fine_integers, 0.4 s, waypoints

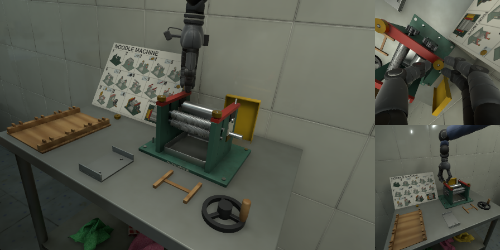R 798 -480 1002, 0 1 -100, 100 5 0, 26, tips 0 -26 177, 15 23 178, -15 21 178. Camera 60 -482 1193, 91 -1 -42, 3 -100 8
79815,-47975,100228,-21619,-22691,-68,2574,0,-2605,17672,1517,2349,17768,-1517,2089,17817

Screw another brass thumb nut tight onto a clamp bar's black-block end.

79825,-48151,100228,-11455,-29176,-91,3003,0,-2654,17667,1517,2521,17828,-1517,2569,17819
